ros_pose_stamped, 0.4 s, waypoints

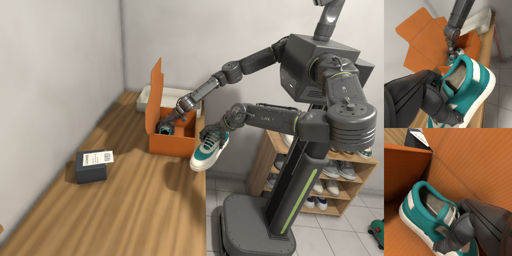R 653 -32 49, 0 0 -100, 100 1 0, 61, tips 12 2 105, 18 74 106, 4 77 105, -10 80 102, -23 78 90. L 437 240 209, 0 0 -100, -79 61 0, 57, tips 13 -2 105, 18 -70 105, 3 -73 105, -10 -74 102, -23 -68 92. Base. Camera 550 961 704, -3 -85 -52, -99 -4 11
right_pose: {position: {x: 0.6527, y: -0.0318, z: 0.0494}, orientation: {x: 0.702, y: 0.712, z: 0.000, w: 0.003}}
right_gripper: {position: 0.0610}
right_thumb: {thumb_x: 0.0125, thumb_y: 0.0021, thumb_z: 0.1045}
right_index: {index_x: 0.0178, index_y: 0.0742, index_z: 0.1055}
right_middle: {middle_x: 0.0040, middle_y: 0.0771, middle_z: 0.1055}
right_ring: {ring_x: -0.0104, ring_y: 0.0797, ring_z: 0.1023}
right_little: {little_x: -0.0235, little_y: 0.0785, little_z: 0.0905}
left_pose: {position: {x: 0.4368, y: 0.2401, z: 0.2092}, orientation: {x: -0.442, y: 0.897, z: -0.002, w: 0.001}}
left_gripper: {position: 0.0573}
left_thumb: {thumb_x: 0.0132, thumb_y: -0.0018, thumb_z: 0.1045}
left_index: {index_x: 0.0177, index_y: -0.0705, index_z: 0.1052}
left_middle: {middle_x: 0.0029, middle_y: -0.0730, middle_z: 0.1052}
left_ring: {ring_x: -0.0102, ring_y: -0.0737, ring_z: 0.1021}
left_little: {little_x: -0.0229, little_y: -0.0683, little_z: 0.0919}
base: {forward: 0.0000, left: 0.0000, turn_left: 0.000}

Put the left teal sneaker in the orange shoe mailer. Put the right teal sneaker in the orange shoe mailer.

right_pose: {position: {x: 0.6526, y: -0.0318, z: 0.0498}, orientation: {x: 0.702, y: 0.712, z: -0.001, w: 0.003}}
right_gripper: {position: 0.0700}
right_thumb: {thumb_x: 0.0126, thumb_y: -0.0035, thumb_z: 0.1044}
right_index: {index_x: 0.0180, index_y: 0.0804, index_z: 0.1055}
right_middle: {middle_x: 0.0040, middle_y: 0.0839, middle_z: 0.1055}
right_ring: {ring_x: -0.0104, ring_y: 0.0856, ring_z: 0.1024}
right_little: {little_x: -0.0233, little_y: 0.0835, little_z: 0.0879}
left_pose: {position: {x: 0.4365, y: 0.2399, z: 0.2100}, orientation: {x: -0.442, y: 0.897, z: -0.001, w: 0.001}}
left_gripper: {position: 0.0428}
left_thumb: {thumb_x: 0.0131, thumb_y: -0.0289, thumb_z: 0.1017}
left_index: {index_x: 0.0174, index_y: -0.0549, index_z: 0.1032}
left_middle: {middle_x: 0.0032, middle_y: -0.0642, middle_z: 0.1041}
left_ring: {ring_x: -0.0101, ring_y: -0.0708, ring_z: 0.1020}
left_little: {little_x: -0.0220, little_y: -0.0675, little_z: 0.0920}
base: {forward: 0.0000, left: -0.0001, turn_left: 0.000}
